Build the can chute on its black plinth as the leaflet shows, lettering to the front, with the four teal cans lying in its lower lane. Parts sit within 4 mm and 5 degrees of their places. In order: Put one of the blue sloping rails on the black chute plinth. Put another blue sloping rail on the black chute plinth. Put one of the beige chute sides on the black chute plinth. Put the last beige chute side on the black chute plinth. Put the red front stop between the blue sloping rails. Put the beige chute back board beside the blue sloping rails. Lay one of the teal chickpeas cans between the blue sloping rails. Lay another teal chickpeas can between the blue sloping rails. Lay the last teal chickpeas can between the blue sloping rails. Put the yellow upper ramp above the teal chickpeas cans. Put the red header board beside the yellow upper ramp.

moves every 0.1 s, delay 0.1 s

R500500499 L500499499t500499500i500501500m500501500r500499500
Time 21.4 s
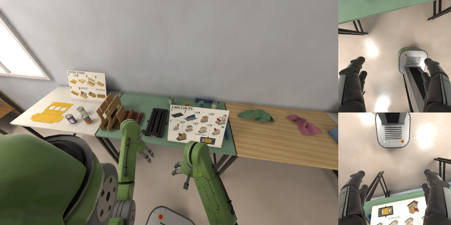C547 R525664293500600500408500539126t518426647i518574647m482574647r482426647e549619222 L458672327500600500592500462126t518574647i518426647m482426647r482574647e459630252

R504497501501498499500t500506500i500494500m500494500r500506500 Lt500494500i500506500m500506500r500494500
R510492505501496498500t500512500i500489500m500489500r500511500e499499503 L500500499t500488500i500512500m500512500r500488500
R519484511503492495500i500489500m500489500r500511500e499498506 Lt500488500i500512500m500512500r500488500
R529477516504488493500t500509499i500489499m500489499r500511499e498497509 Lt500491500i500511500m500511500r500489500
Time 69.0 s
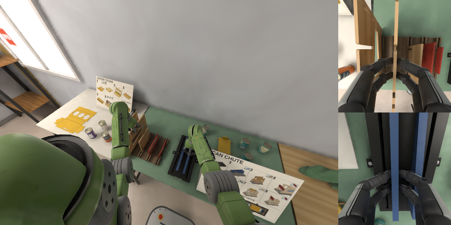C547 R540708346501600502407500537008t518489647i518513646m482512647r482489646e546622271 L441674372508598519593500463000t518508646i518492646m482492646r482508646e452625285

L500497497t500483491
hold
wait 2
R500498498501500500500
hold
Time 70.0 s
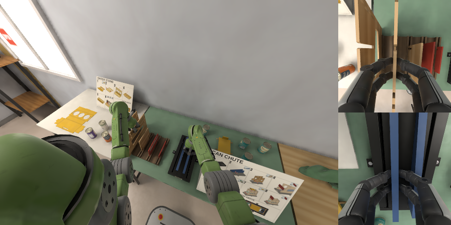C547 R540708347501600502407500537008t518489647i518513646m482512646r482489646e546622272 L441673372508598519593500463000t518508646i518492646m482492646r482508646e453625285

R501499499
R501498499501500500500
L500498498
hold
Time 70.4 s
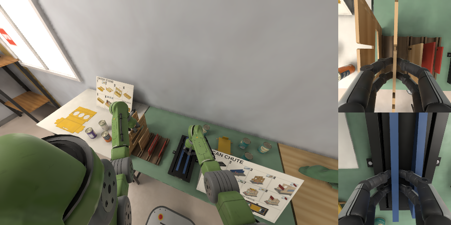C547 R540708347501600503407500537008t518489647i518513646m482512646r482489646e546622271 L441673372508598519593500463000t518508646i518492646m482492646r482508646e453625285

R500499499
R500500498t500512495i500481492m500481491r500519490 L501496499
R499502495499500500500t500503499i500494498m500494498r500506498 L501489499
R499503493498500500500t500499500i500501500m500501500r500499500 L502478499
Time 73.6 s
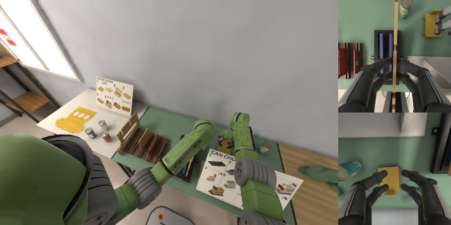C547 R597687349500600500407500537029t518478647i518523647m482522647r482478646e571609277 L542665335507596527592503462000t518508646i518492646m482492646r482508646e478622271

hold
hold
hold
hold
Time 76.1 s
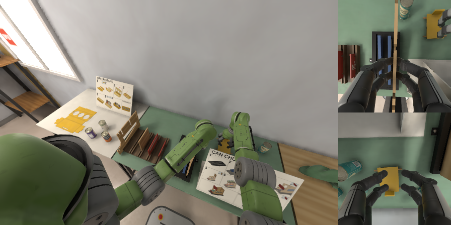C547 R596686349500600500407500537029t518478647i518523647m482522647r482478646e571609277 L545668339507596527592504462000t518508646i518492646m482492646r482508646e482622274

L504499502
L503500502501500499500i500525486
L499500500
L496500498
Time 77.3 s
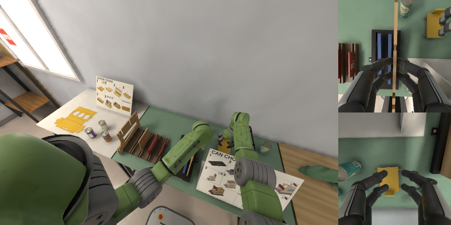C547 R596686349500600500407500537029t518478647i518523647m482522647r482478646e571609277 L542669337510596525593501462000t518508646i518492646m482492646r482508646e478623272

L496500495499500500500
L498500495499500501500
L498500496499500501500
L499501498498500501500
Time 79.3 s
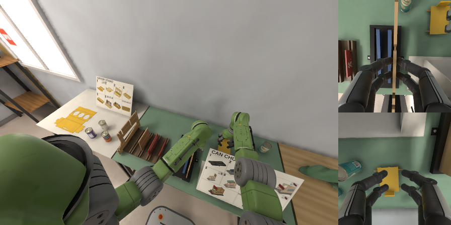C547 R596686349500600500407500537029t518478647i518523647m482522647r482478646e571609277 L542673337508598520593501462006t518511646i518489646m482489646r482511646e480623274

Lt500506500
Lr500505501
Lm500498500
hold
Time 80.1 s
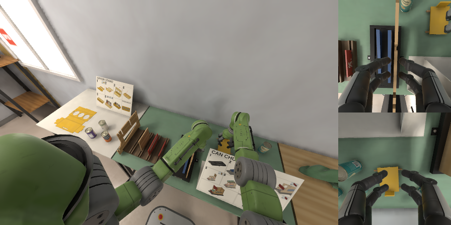C547 R596686349500600500407500537029t518478647i518523647m482522647r482478646e571609277 L542671337508598521593501462018t518517646i518483647m482483646r482517647e480623274

L494472502
L485471505
L470475511m500499500
L458482517499500500500
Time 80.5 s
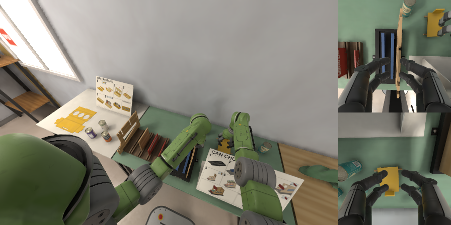C547 R596686349500600500407500537029t518478647i518523647m482522647r482478646e571609277 L536660340508597521593500462021t518519646i518482647m482482646r482519647e477619274

L451488520498500501500
L448492521
L448493521
L448494521
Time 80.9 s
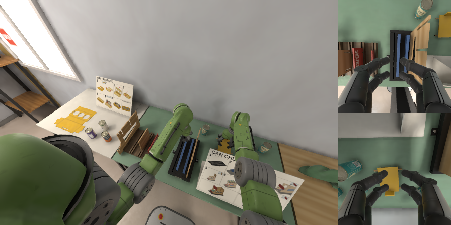C547 R596686349500600500407500537029t518478647i518523647m482522647r482478646e571609277 L516656349508598519593500462021t518519646i518482647m482482646r482519647e471618275

L449495520499500501500
L448495519
L447495518
L447496517
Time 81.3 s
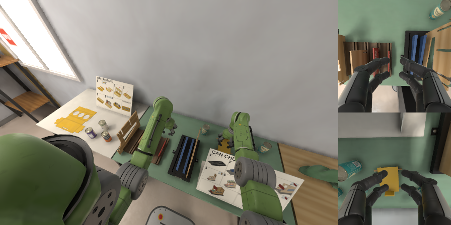C547 R596686349500600500407500537029t518478647i518523647m482522647r482478646e571609277 L494654358508598518592500462021t518519646i518482647m482482646r482519647e466617277

L447496516
L447495516
L447495516501499500500
L447496516
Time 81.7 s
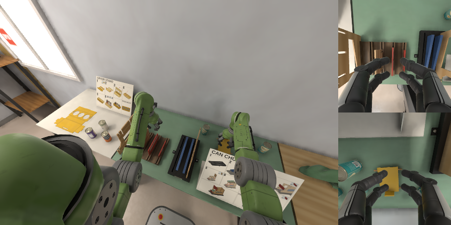C547 R596686349500600500407500537029t518478647i518523647m482522647r482478646e571609277 L472653365508598518593499462021t518519646i518482647m482482646r482519647e461616281

L447496516
L446495516
L447496515
L447497515
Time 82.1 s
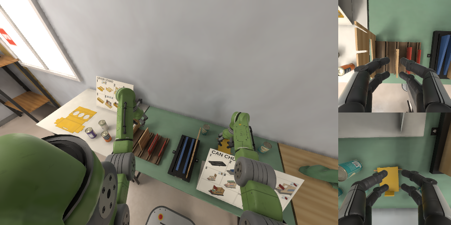C547 R596686349500600500407500537029t518478647i518523647m482522647r482478646e571609277 L450652373508598518593499463021t518519646i518482647m482482646r482519647e455613288

L447498515
L450501514502500501500
L458506512
L470513509
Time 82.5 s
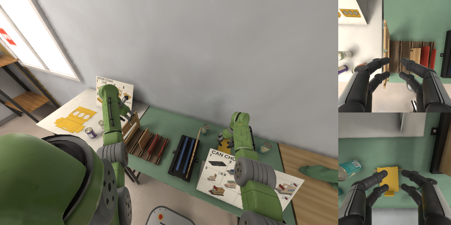C547 R597686349500600500407500537029t518478647i518523647m482522647r482478646e571609277 L430653379508598519593499462021t518519646i518482647m482482646r482519647e447611296

L484518505
L495520501
R501499498 L501516499
L502510498
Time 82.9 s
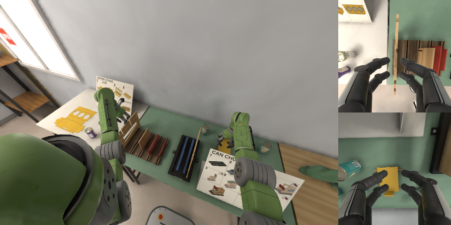C547 R597686349500600500407501537029t518478647i518523647m482522647r482478646e571609277 L425660381508598519593500462021t518519646i518482647m482482646r482519647e445614297

L502504498
hold
hold
hold
hold
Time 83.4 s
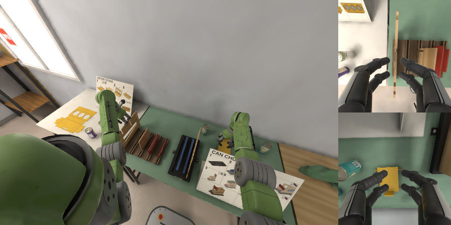C547 R597686349500600500407501537029t518478647i518523647m482522647r482478646e571609277 L425662381507598520593500463021t518519646i518482647m482482646r482519647e445615296

hold
L502499498
hold
hold
hold
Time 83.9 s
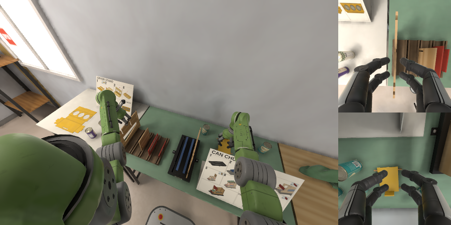C547 R597686349500600500407501537029t518478647i518523647m482522647r482478646e571609277 L425662381507598520593500463021t518519646i518482647m482482646r482519647e445615296

L501504500500500499500
L502511501
L502519501
L501523500t500498500i500503500m500502500r500497500
L501520500t500496500i500505500m500505500r500495500
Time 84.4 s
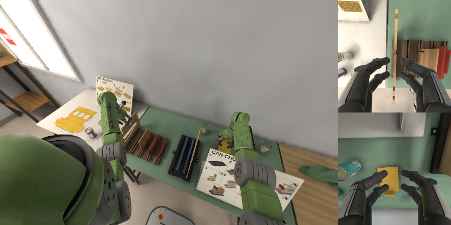C547 R597686349500600500407501537029t518478647i518523647m482522647r482478646e571609277 L426668382508598519593499463021t518519646i518482647m482482646r482519647e445617297

L501513499500500500500i500505500
Lt500496500i500505500m500505500r500495500
Lt500496500i500505500m500505500r500495500
L500499498t500496500i500505500m500505500r500495500
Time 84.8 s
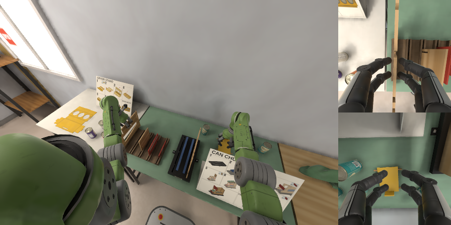C547 R597686349500600500407501537029t518478647i518523647m482522647r482478646e571609277 L426673382509598519593499462011t518514646i518487647m482487647r482513647e445618296

Lt500496500i500505500m500505500r500495500
Lt500496501i500506500m500505500r500495500
Lt500496501i500501500m500501500r500499500
Lt500497498i500506497m500506497r500493497
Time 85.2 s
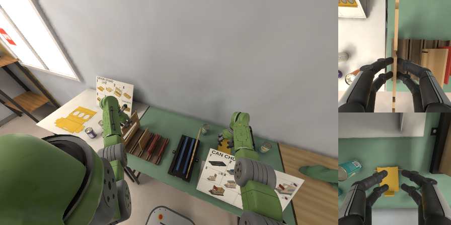C547 R597686349500600500407501537029t518478647i518523647m482522647r482478646e571609277 L426673382508598519593499462003t518510647i518491648m482490647r482510647e445618297

Lt500491495i500516492m500516492r500483492
Lt500485491i500526485m500525486r500475486
Lt500483491i500526485m500525486r500474485
L501494498t500484491
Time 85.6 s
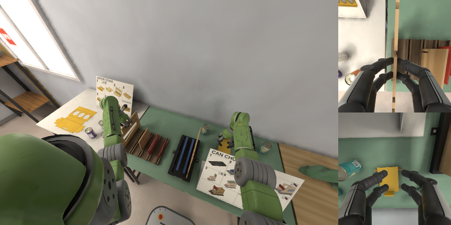C547 R597686349500600500407501537029t518478647i518523647m482522647r482478646e571609277 L426673382509598519593499462000t518509646i518493646m482492646r482508646e445618296

L501486498
L503473498r500475486
L508460497
L517454494501500501500
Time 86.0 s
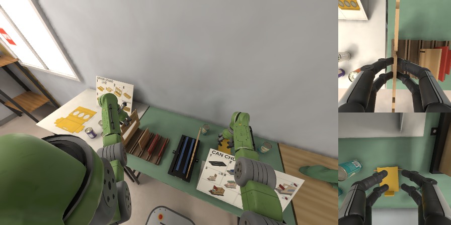C547 R597686349500600499407501537029t518478647i518523647m482522647r482478646e571609277 L427663381508598519593500463000t518509646i518493646m482492646r482508646e446615296

L528454490
L536456488500501501500
L539457487500501502500
L541460486
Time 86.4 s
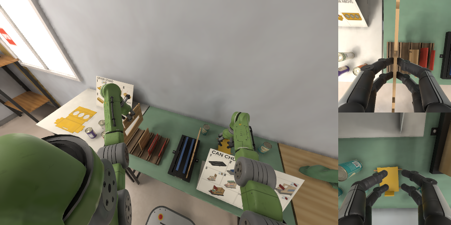C547 R597686349500600499407501537029t518478647i518523647m482522647r482478646e571609277 L440645377506598521592503462000t518509646i518493646m482492646r482508646e451609292

L543462486500500501500e516488493
Re501499501 L545467485500500501500e516496497
Re501498502 L547474485e516502498
L548487484500500500500
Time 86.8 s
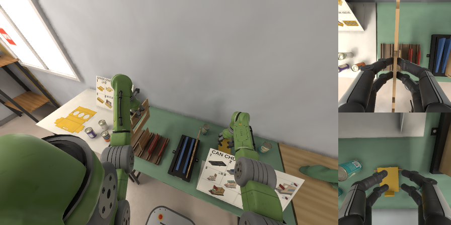C547 R596685349500600499407501537029t518478647i518523647m482522647r482478646e571608277 L458632371504598522592505462000t518509646i518493646m482492646r482508646e458606289

L551500482
L552511481500500499500
L552516480501500498500
L551519481
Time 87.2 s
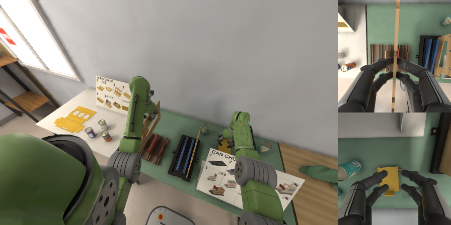C547 R596685349500600499407501537029t518478647i518523647m482522647r482478646e571608277 L479635364504597523593505462000t518509646i518493646m482492646r482508646e464609282

L550520481
L549522481501500498500
L549522480
L548523479501500498500
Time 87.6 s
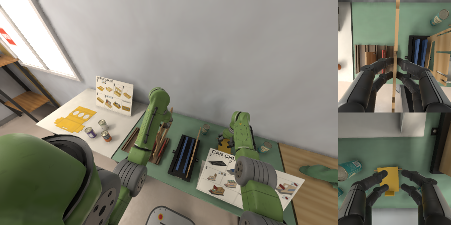C547 R596685349500600500407501537029t518478647i518523647m482522647r482478646e571608277 L499644356506597524593504463000t518509646i518493646m482492646r482508646e468613276

L546524479502500498500
L542526480
L536528483501501498500
L524527488
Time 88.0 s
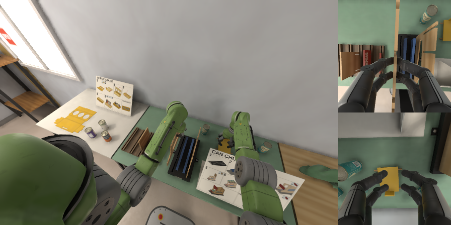C547 R596685349500600500407500537029t518478647i518523647m482522647r482478646e571608277 L517655349507596525593503463000t518509645i518493646m482492646r482508646e470618272

L512523494501500499500i500524487
L503516498
L500510499
L499505498
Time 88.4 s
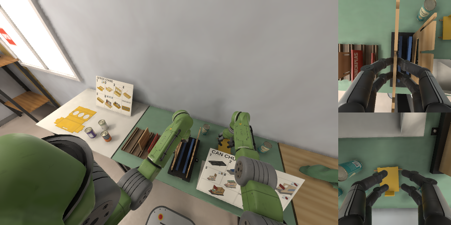C547 R596685349500600500407500537029t518478647i518523647m482522647r482478646e571608277 L521663347508596526593503463000t518509645i518493646m482492646r482508646e470621271

hold
L499499499
hold
hold
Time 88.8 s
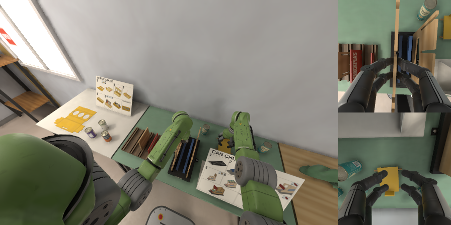C547 R596685349500600500407500537029t518478647i518523647m482522647r482478646e571608277 L520664347508596526593503463000t518509645i518493646m482492646r482508646e470621270

hold
hold
L498499499
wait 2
L500499499
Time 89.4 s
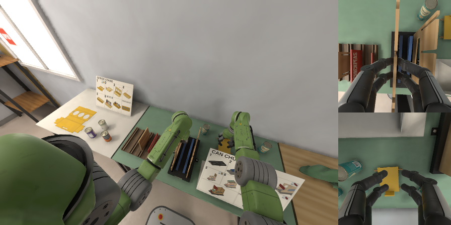C547 R596685349500600500407500537029t518478647i518523647m482522647r482478646e571608277 L520664347508596526593503463000t518509645i518493646m482492646r482508646e470621270

hold
hold
L500500499
L500501499
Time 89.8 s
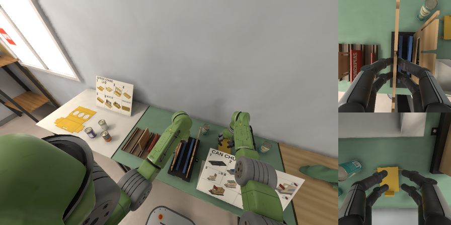C547 R596685349500600500407500537029t518478647i518523647m482522647r482478646e571608277 L520664347508596526593503463000t518509645i518493646m482492646r482508646e470621270

L500503499
L500504500
L500505501
L501504501
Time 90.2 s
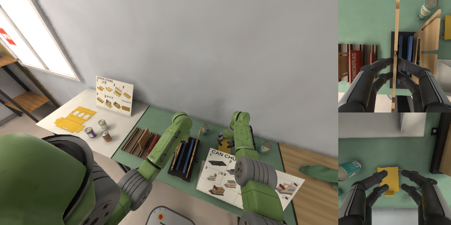C547 R596685349500600500407500537029t518478647i518523647m482522647r482478646e571608277 L521666348508596526593503463000t518509646i518493646m482492646r482508646e470622271

L502503501501500500500
L503501502
L504500502
L504500502
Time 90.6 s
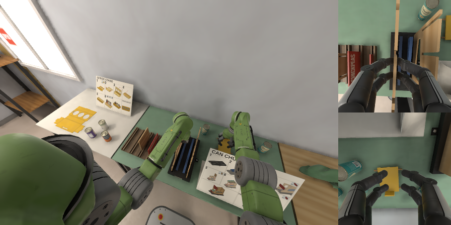C547 R596685349500600500407500537029t518478647i518523647m482522647r482478646e571608277 L522667349508596526593503463000t518509646i518493646m482492646r482508646e471622272

L504500502
L504500503
L504499503
L504500503
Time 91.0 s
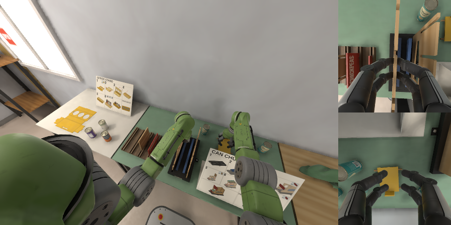C547 R596685349500600500407500537029t518478647i518523647m482522647r482478646e571608277 L524667350507596526593503463000t518509646i518493646m482492646r482508646e473621274

L504499503
L504499502
L500499499
L497500497500500499500
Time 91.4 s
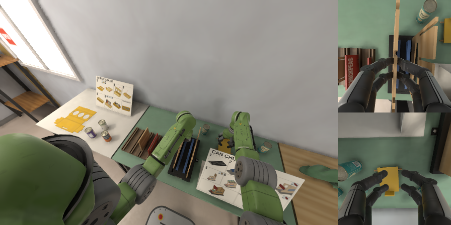C547 R596685349500600500407500537029t518478647i518523647m482522647r482478646e571608277 L525667352507596527593503463000t518509646i518493646m482492646r482508646e474621274

L495500496
L494500496499499498500
L494501496
L494500496499500499500
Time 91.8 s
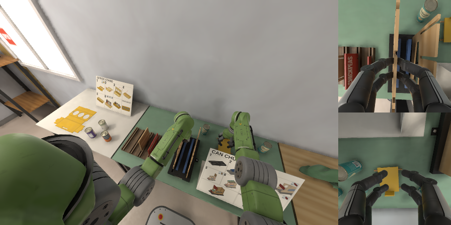C547 R596685349500600500407500537029t518478647i518523647m482522647r482478646e571608277 L523668350509596526593501463000t518509646i518493646m482492646r482508646e472622273

L495499495
L495499495
L495499495499500499500
L495500495
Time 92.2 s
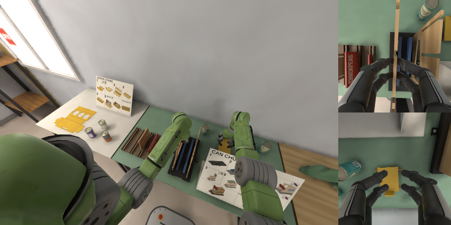C547 R596685349500600500407500537029t518478647i518523647m482522647r482478646e571608277 L521668349510596525593500463000t518509646i518493646m482492646r482508646e470622271

L496500495
L498500495499500501500
L498501495
L499502498498500501500
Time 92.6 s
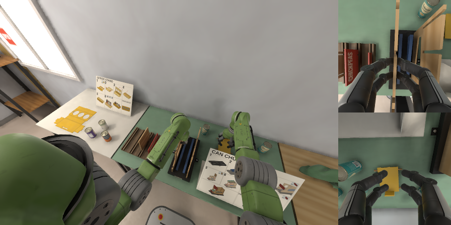C547 R596685349500600500407500537029t518478647i518523647m482522647r482478646e571608277 L520669347509597523593500463000t518509645i518493646m482492646r482508646e470622271

L500502500498500501500
L501503502498500501500
L501504502498500500500
L500504502
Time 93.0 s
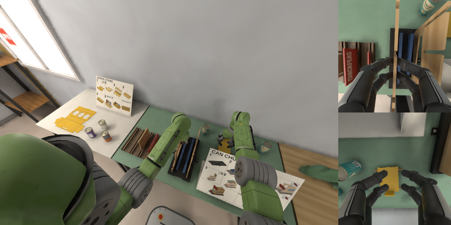C547 R596685349500600500407500537029t518478647i518523647m482522647r482478646e571608277 L521670348509597521593500463000t518509645i518493646m482492646r482508646e471622272

L500504501499500500500
L500504501
L501502501
L500501499
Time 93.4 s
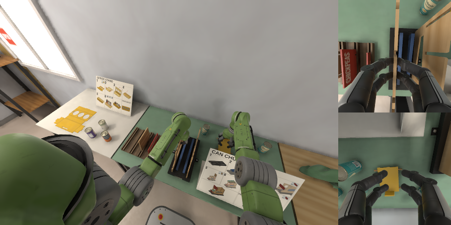C547 R596685349500600500407500537029t518478647i518523647m482522647r482478646e571608277 L521672349509598520593499463000t518509645i518493646m482492646r482508646e472622274

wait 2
L499501499t500485492i500522488m500522489r500478488
Lt500493497i500510496m500510496r500489496
Lt500501500i500500501m500500501r500500501
Lt500501500i500499500m500499500r500501500
L500501499t500502500i500498500m500499500r500501500
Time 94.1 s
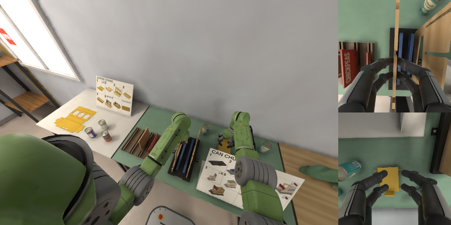C547 R596685349500600500407500537029t518478647i518523647m482522647r482478646e571608277 L521672349509598520593499463004t518511646i518491647m482491647r482510647e472622274

Lt500502500i500498499m500498499r500502499
Lt500504499i500497499m500497499r500503499
Lt500506500i500493499m500493499r500507499
Lt500504500i500494500m500494500r500506500
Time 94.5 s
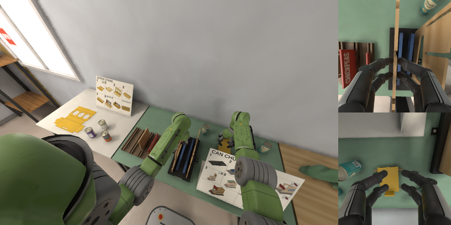C547 R596685349500600500407500537029t518478647i518523647m482522647r482478646e571608277 L521672349508598520593499463011t518514645i518488646m482488646r482513646e472622274

Lt500502501
Lm500498501
hold
hold
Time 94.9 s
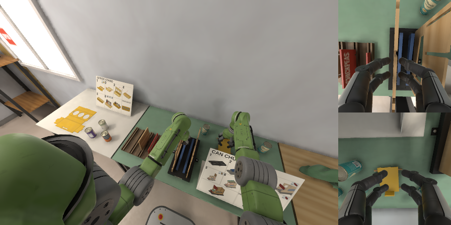C547 R596685349500600500407500537029t518478647i518523647m482522647r482478646e571608277 L521672349509598520593499463017t518517646i518484646m482483646r482517646e472622274

L499493499
L499485499t500502500i500498500m500499500r500502500
L497476500
L493472500499500501500
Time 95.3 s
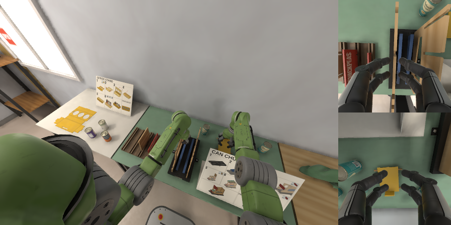C547 R596685349500600500407500537029t518478647i518523647m482522647r482478646e571608277 L520667349509598520593499463019t518518646i518483646m482482647r482518646e472620274

L484477501497500501500m500499500
L473488503495501502500
L463505504493501503500
L459521504493501503500
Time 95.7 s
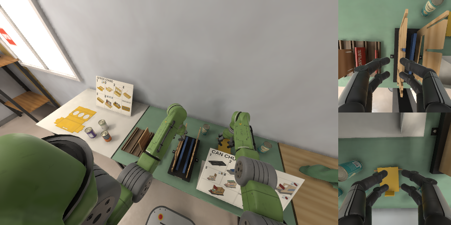C547 R596685349500600500407500537029t518478647i518523647m482522647r482478646e571608277 L511662351506599514593499462020t518518646i518482646m482482647r482519646e470617276

L459535503493500503500
Re501498502 L462540502493500503500e493515506
L466543501493500503500
L471544501495501503500
